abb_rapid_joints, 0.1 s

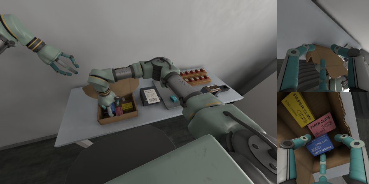R joints 84 11 -91 99 -131 108 117, 445 24 52, 0 0 -100, -45 90 0, 73, tips 0 -45 147, 38 22 146, -38 22 146. L joints 96 27 -78 52 -108 113 -42, 640 163 239, 0 -45 -89, 83 -49 25, 50, tips 0 33 147, 29 -16 147, -28 -16 147. Torso joints 314. Base. Head -20 48. Camera 101 -26 547, 62 -23 -75, -35 -94 0
T_ROB_R: MoveAbsJ [83.9,10.6,-90.8,98.8,-130.7,107.7,117.5], vmax, fine, tool0;
T_ROB_R: g_MoveTo 72.8;
T_ROB_R: Set_thumb [0.0,-44.6,146.8];
T_ROB_R: Set_index [38.3,22.1,146.4];
T_ROB_R: Set_middle [-38.4,22.4,146.3];
T_ROB_L: MoveAbsJ [96.4,26.8,-77.8,51.7,-108.0,113.4,-42.2], vmax, fine, tool0;
T_ROB_L: g_MoveTo 49.8;
T_ROB_L: Set_thumb [0.0,32.9,146.8];
T_ROB_L: Set_index [28.5,-16.4,146.7];
T_ROB_L: Set_middle [-28.4,-16.4,146.6];
Set_torso [313.8];
Set_base [0.0,0.0,0.0];
Set_head [-20.4,47.9];

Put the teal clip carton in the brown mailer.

T_ROB_R: MoveAbsJ [87.1,11.5,-89.4,100.4,-128.3,110.0,116.4], vmax, fine, tool0;
T_ROB_R: g_MoveTo 74.6;
T_ROB_R: Set_thumb [0.0,-45.3,146.8];
T_ROB_R: Set_index [39.9,23.2,146.4];
T_ROB_R: Set_middle [-39.2,22.9,146.3];
T_ROB_L: g_MoveTo 50.2;
T_ROB_L: Set_thumb [0.0,33.1,147.1];
T_ROB_L: Set_index [28.8,-16.5,146.7];
T_ROB_L: Set_middle [-28.7,-16.6,146.7];
